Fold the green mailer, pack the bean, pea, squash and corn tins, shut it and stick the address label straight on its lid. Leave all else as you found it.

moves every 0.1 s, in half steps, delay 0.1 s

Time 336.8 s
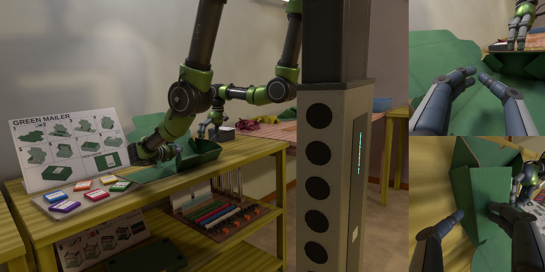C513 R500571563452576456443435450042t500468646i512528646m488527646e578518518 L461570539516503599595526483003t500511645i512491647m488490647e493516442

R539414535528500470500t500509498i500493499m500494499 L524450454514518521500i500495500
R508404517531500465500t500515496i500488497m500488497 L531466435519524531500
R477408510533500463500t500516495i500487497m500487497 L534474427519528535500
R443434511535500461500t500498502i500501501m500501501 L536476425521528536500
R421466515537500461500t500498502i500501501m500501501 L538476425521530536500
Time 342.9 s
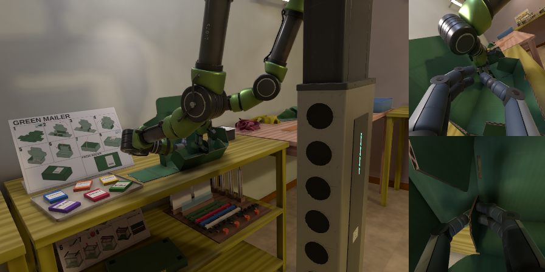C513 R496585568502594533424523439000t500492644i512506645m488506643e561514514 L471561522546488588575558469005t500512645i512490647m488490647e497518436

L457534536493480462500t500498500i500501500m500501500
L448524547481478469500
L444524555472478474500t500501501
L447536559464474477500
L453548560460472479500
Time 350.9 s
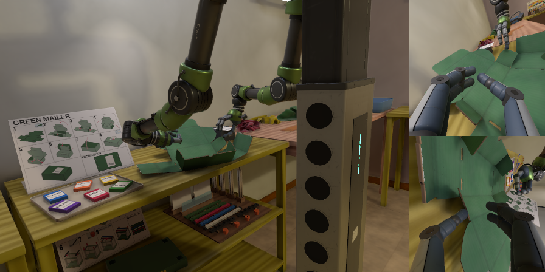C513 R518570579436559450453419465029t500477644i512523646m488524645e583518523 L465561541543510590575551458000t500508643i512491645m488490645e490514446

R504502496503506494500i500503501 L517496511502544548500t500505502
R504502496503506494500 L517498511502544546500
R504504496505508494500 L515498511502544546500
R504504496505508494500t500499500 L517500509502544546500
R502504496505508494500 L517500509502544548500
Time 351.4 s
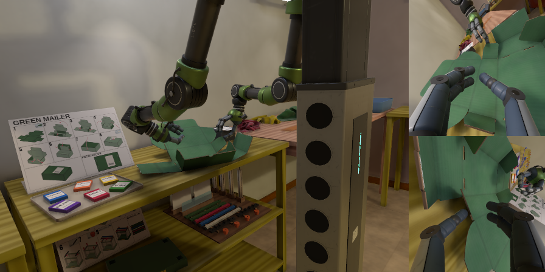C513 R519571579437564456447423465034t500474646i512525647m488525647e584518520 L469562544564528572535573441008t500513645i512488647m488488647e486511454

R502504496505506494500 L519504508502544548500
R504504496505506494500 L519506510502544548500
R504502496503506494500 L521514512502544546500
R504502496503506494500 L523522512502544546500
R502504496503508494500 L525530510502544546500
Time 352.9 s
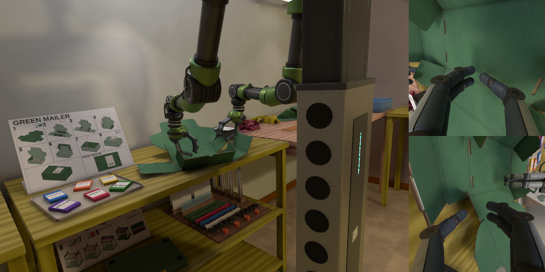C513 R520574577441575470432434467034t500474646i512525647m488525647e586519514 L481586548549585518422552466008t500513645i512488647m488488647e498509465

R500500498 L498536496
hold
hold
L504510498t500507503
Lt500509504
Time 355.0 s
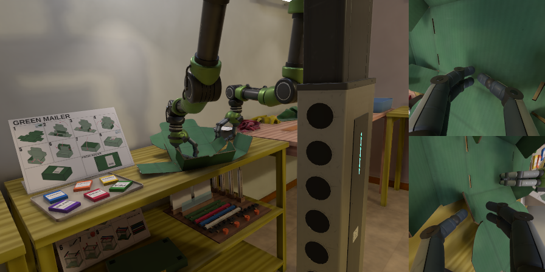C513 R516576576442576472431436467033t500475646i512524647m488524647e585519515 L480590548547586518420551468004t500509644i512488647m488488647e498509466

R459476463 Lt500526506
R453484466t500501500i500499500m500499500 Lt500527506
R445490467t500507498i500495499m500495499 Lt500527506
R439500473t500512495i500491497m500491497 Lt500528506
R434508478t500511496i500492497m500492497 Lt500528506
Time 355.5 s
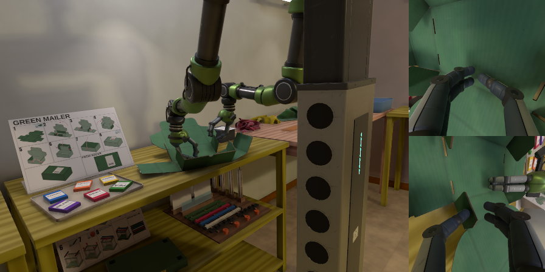C513 R506572569442577472431436467017t500483644i512517646m488517646e583519514 L480590548547586519420551468005t500510645i512488647m488488647e498509467

R433520488t500504499i500497499m500497499 Lt500529506
R434530500t500494503i500504502m500504502
R439544511t500491504 Lt500530506
R448554523t500491504
R460560525 Lt500531506
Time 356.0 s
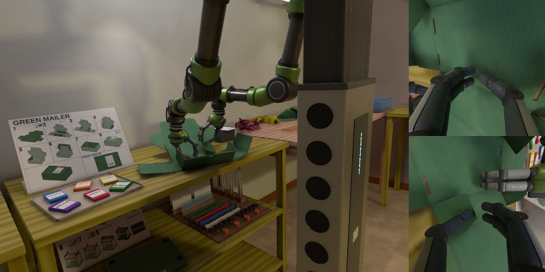C513 R494578568442576472431435467018t500482645i512517646m488517646e577518518 L480589548547586519420551468005t500511645i512488647m488488647e498509466

R474558522
R485548515 L500516496t500532506
R493532507 L500512498
R487518507500498500500 L496512500498494500500t500532506
R471512513500496500500 L488512503498486500500
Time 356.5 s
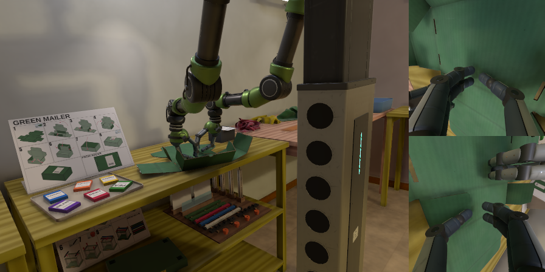C513 R490586572442576472431436467016t500484645i512518646m488518646e571515524 L481589548547586519420551468007t500513645i512488647m488488647e498508467

R448510521500490500500 L477514508498474500500t500531505
R426510526500484500500t500491502 L463516513500460500500
R416510529500482500500t500490503 L457516516500454498500
R418508527500482500500t500489503 L459516516500456498500
R437496519500486500500t500493502 L469516511498466500500
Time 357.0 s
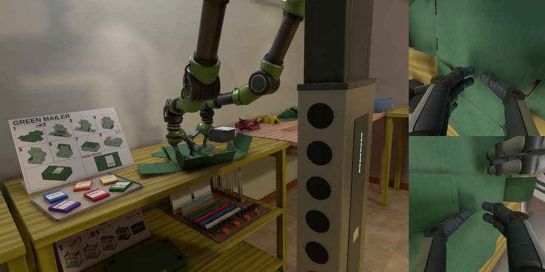C513 R479588576444576467434435462020t500480646i512518646m488518646e561511531 L476589551543586528429551452009t500514646i512488647m488488647e497508468

R465484511 L482516504498478500500t500529505
R488458503
R502422496t500498500
R509390489t500504499 Lt500529504
R510372479t500506498 Lt500528504
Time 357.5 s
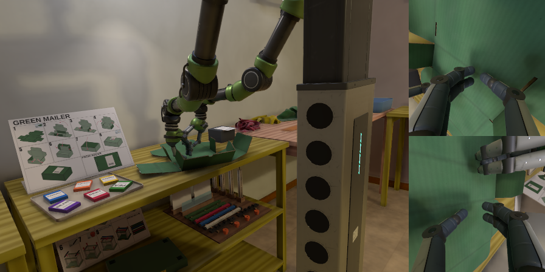C513 R474580578446576465436436459026t500475647i512518646m488518646e555507536 L473589552539586532435551443009t500514646i512488647m488488647e496507469

R510386477 L500518496
R506426481t500503499 Lt500526504
hold
Lt500524505
hold
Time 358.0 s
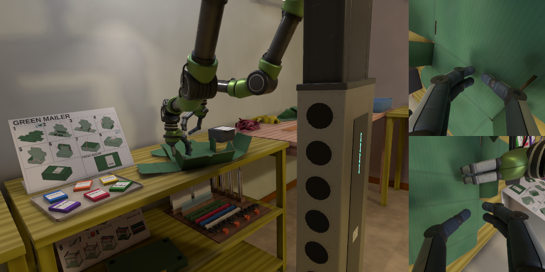C513 R475563575446577465436436458020t500481645i512518646m488518646e560510531 L472588553539586533435551443011t500516646i512488647m488488647e495506469

Lt500523505
Lt500522505
hold
Lt500521505
R498500502
hold
Lt500520504
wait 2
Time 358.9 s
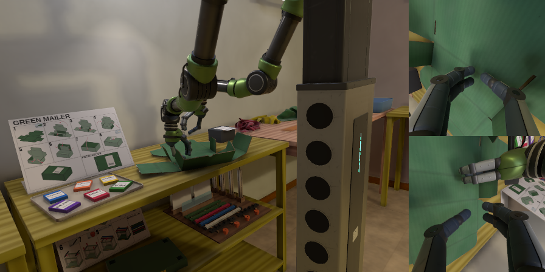C513 R475563575446576465436435459020t500481645i512518646m488518646e559510531 L472589553538586533435550443010t500515646i512488647m488488647e495507469

R540512475505510490500 L535508481500536498500t500519504
R580524447510520481500 L560492471500568498500
R612536428514528473500 L561458467498566498500t500517504
R624540425516530473500 L540422475498542498500t500514504
R623558439512522481500 L495392488500518498500t500506502
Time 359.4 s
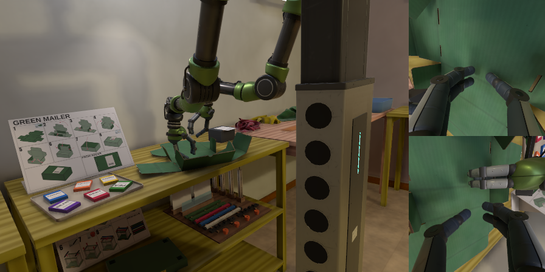C513 R489568566452585476424447464020t500481645i512518646m488518646e571517520 L479584549546587519421550465025t500531650i512488647m488488647e499510465

R611576460507514489500 L454384500502504498500t500493497i500495500m500495500
R574572492 L426406500503492494500t500488495i500494500m500494500
R534554517500500498500 L412436499505480492500t500489496
R501530540500490498500 L407466494509468487500
R484514550500482498500 L405486490511460485500
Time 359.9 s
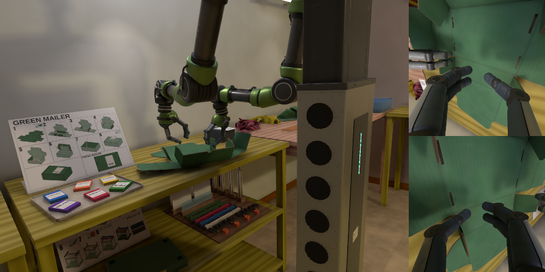C513 R503580565455587481420451466020t500481645i512518646m488518646e580519514 L466566549548584525425554461020t500520646i512483647m488483647e493508466

R475502556500474500500 L404498484511456485500t500499499
R469498559502470500500 L404500484511454485500
R467498559502470500500 L404502484513454485500
R468498553502474500500 L411504488513456485500
R473498538500480500500 L435504489509468489500
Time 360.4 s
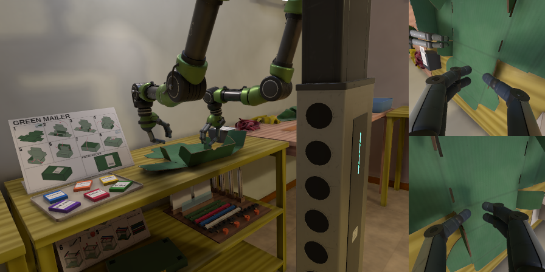C513 R497581576460587473427452451020t500481645i512518646m488518646e570515524 L447566547546576546447565446019t500519645i512482647m488483647e484506463

R482498526500486500500
R491498513
hold
hold
hold
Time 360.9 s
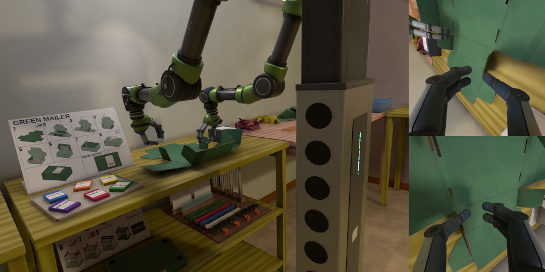C513 R495580580462587470430452447020t500481645i512518646m488518646e567514528 L442566547544574551453568444019t500519645i512482647m488483647e482506462

hold
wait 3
R502498496
hold
hold
hold
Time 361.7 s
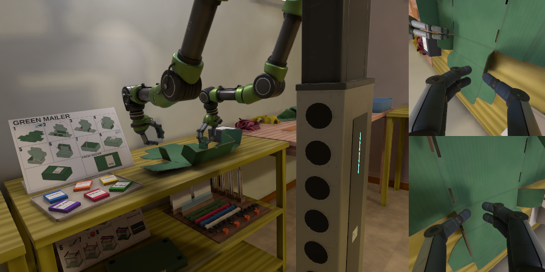C513 R495580580462587470430452447020t500481645i512518646m488518646e567514527 L442566547544574551453568444019t500519645i512482647m488483647e482506462

R483496469508494501500 L502502500
R463494443514488503500 L504504502500502500500
R438498433521490506500 L504508502
R425508448525494512500 L502510500
R424528484524498518500 L502514498
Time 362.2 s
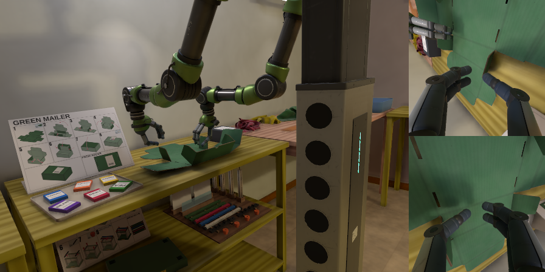C513 R488580572461589475434455440020t500481645i512518646m488518646e567515523 L443567547545574551452568444019t500519645i512482647m488483647e482505463

R435546520522498520500 L502516498
R459554534515500517500 L504528502
R483550532511500513500 L508540505
R498538520 L515544511
R503524510 L525540516
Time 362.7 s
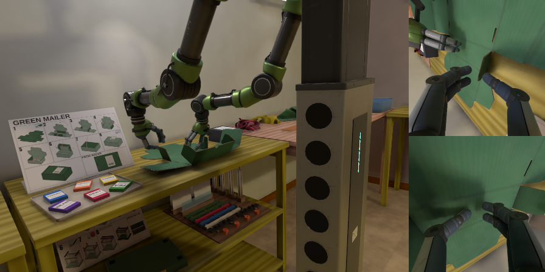C513 R478589576452587486440456434015t500486643i512518646m488518646e564514523 L444574548545574551452568444019t500519645i512482647m488483647e482505464

R504518502 L534520525
Rt500491504 L541502537
Rt500489504 L546492542
R500512498t500487505 L548494544
Rt500485506 L550504544
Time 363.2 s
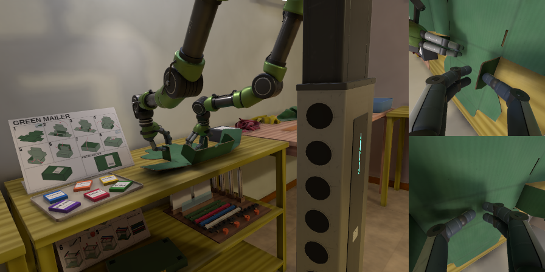C513 R478590577451586487440456434011t500489642i512518646m488518646e564514524 L452576555545574551452568444020t500519645i512482647m488483647e484504468

Rt500483506 L550516544
Rt500481507 L548528542
Rt500480507 L545538538
Rt500478507 L535550531
R500510498t500477506 L526558522
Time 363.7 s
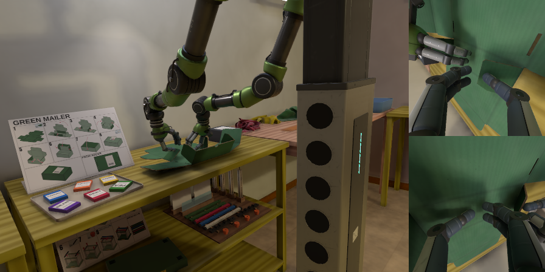C513 R478590576451586487440456433012t500488643i512518646m488518646e563513524 L460580562545574551452568444020t500519645i512482647m488482647e486501473

R498486498t500476506 L513544513
R498458496t500475506 L506518505
R500426498t500477505 L498466500t500500501
R504404502500500502500t500498501i500497500m500497500 L503424492t500499502i500505500m500504500
R516398525503496514500t500518495i500496499m500496499 L530410475498502504500t500496501i500506500m500505500
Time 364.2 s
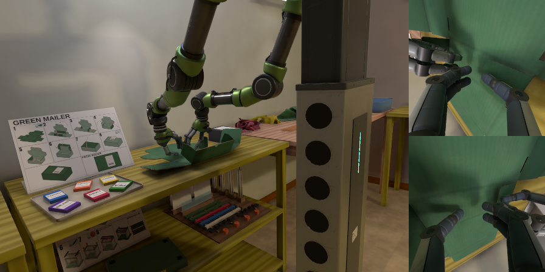C513 R477583576451586487440456434035t500465649i512518646m488518646e564514523 L462584565545574551452568444018t500518645i512482647m488483647e485498477

R527412552508492527500t500530490i500490496m500489496 L567426458495502506500t500497500i500502500m500502500
R523438576511490539500t500509497i500499500m500499500 L600462453t500493497i500505498m500505498
R512464591512490545500t500509496i500494498m500494498 L621490460494500504500t500498500i500502500m500502500
R500504592512490545500t500495503i500504502m500504502 L630510467494498503500i500501500
R493532585514490541500t500503500i500498500m500498500 L632520475
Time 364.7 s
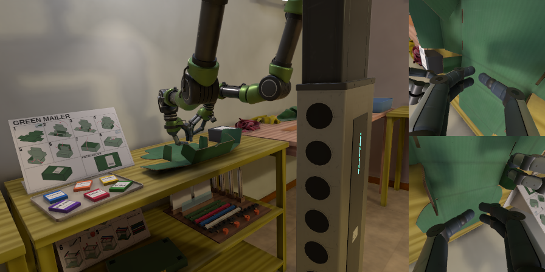C513 R480569591433573488456447427005t500488643i512511645m488511645e571516524 L480574557542577548450564442007t500512645i512488647m488488646e499511462

R495534559511494529500t500508497i500494498m500494498 L631526481498496500500t500501500
R499522530t500497501i500502501m500503501 L632530491498498500500
R501508508 L629534505
L620538518
Ri500503501 L586530517500500500500
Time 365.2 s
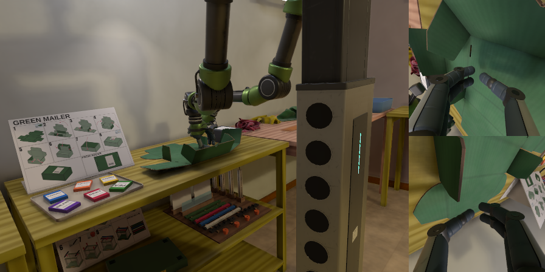C513 R479573598424564489465446424011t500485645i512513646m488514646e572515526 L506581557541578547450562440008t500513645i512488647m488488647e509514457

hold
hold
hold
hold
hold
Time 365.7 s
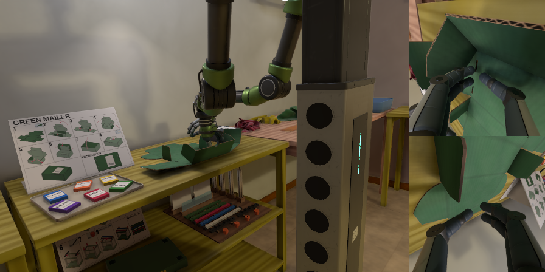C513 R479573598424564489465446424013t500484645i512514646m488514646e572515526 L512583559540578547450562440008t500513645i512488647m488488647e510514458

hold
hold
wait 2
R503492494 L498522496
R507492489 L498542496
R507528489 L497550494
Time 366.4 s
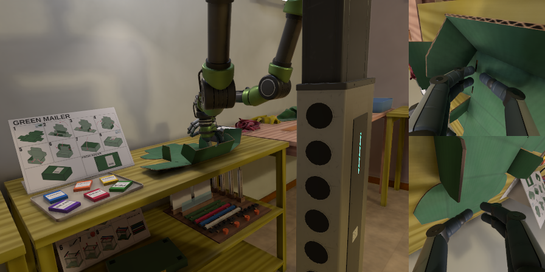C513 R479573598424564489465446424013t500484645i512514646m488514646e572515526 L512584559541578547450562440008t500513645i512488647m488488647e510514458

R505564494 L497540494
R507566489 L497526494
R515538485498502500500
R520500476492500497500
R526470474481498494500 Lt500508504
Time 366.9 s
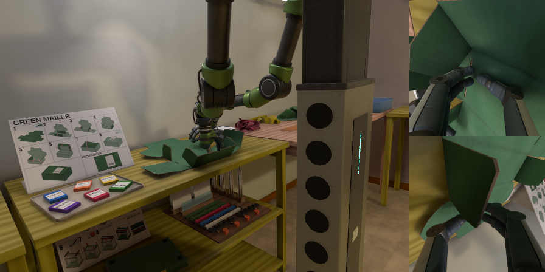C513 R481581596424564489465445424013t500484645i512514646m488514646e573516525 L511590558541578547450562440002t500507643i512488647m488488647e510513460

R529450467473496490500 Lt500510504
R537442461465496487500 Lt500511505
R546444450459496485500 Lt500512505
R553450441456496484500 Lt500513505
R559464433454496484500t500501500 Lt500514505
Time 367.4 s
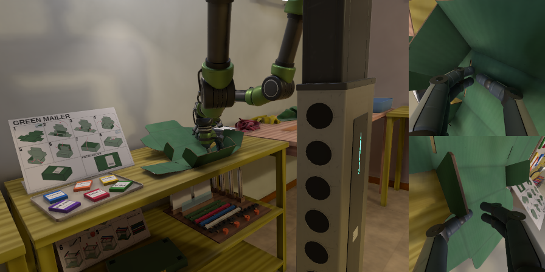C513 R487573589428566476462435435014t500484645i512514646m488514646e575516525 L511590558541578547450562440002t500507643i512488647m488488647e510513460

R560480429452496484500 Lt500516506
R558508427452498484500t500501501 Lt500517506
R552530431455500486500t500499501 L502504498t500517506
R536534449467500489500 L504486500t500518506
L500460496500500498500t500518505
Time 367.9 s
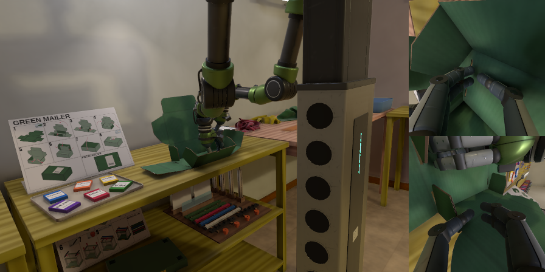C513 R500571574436562453454421459009t500488645i512514646m488514646e578517523 L511590558541578547450562440005t500510645i512488647m488488647e510513460

Rt500494502 L478428478501496488500t500517504
Rt500491503 L454402456504490478500t500513501i500497500m500498500
Rt500489503 L437388443507484469500t500497498
Rt500487504 L430390438509482463500t500490497i500498500m500498500
Rt500486504 L437410449510478455500t500489497
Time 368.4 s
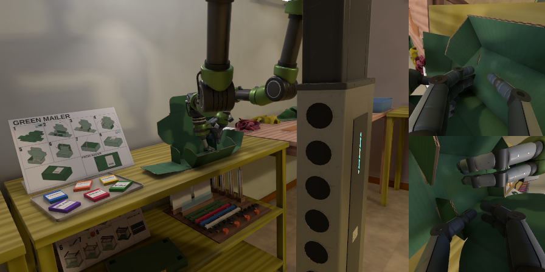C513 R501572572438561450452420462006t500491644i512514646m488514646e578517523 L504574552546572552461569439022t500525648i512486647m488486647e508516450

Rt500486504 L447430462512476449500
Rt500485504 L453448472513474443500t500497499
Rt500484504 L458454477513472441500
Rt500483504 L458460477513472441500
Rt500483504 L460462477513472441500
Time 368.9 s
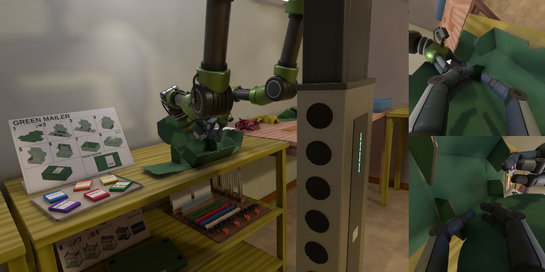C513 R501571572438561450452421462008t500489644i512514646m488514646e578517523 L495561546557551564496580441014t500516646i512486647m488486647e504517444

Rt500482504 L462470475513472441500
Rt500482504 L465478469513470441500
Rt500481504 L466492459513470441500
L470506448513470441500
Rt500481504 L473518440513470441500
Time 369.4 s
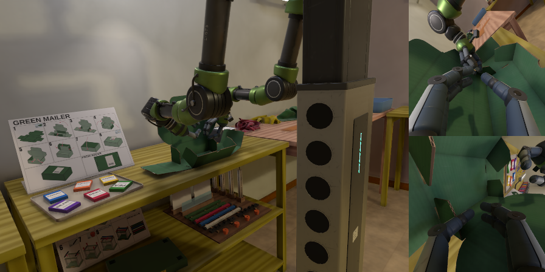C513 R501571572438561450452421462010t500487644i512514646m488514646e578517523 L487555541557520579540577451013t500516646i512486647m488486647e503518439

Rt500481504 L477526438511472445500
Rt500480504 L484520455509480459500
L492512475
hold
Rt500480504
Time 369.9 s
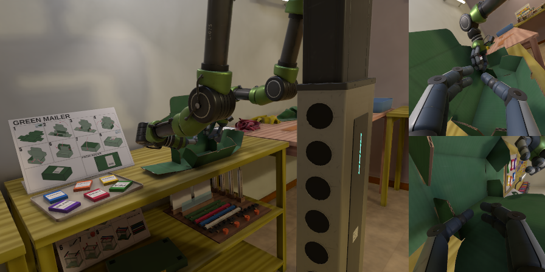C513 R501571572438561451452421462012t500485645i512514646m488514646e577517524 L482558530546496589571561466013t500516646i512486647m488486647e505519434

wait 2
Rt500479504
L502500502
Rt500479504 L502502504
Rt500479504
Rt500479504
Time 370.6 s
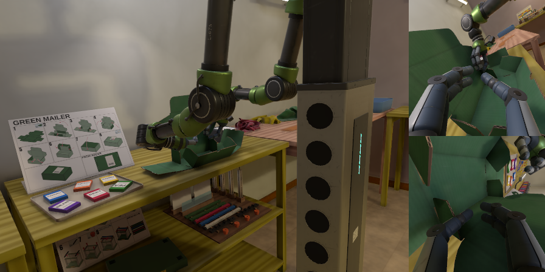C513 R501571572438561451452421462013t500484645i512514646m488514646e577517524 L483558531546496589572561466013t500516646i512486647m488486647e505519434

L502500502
Rt500480504
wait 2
Rt500480504 L504526496509496483500t500495500i500505500m500505500
L501548494515492467500
Rt500480504 L483550508509486461500t500499500i500501500m500501500
L462536529495480464500t500494497i500505498m500505498
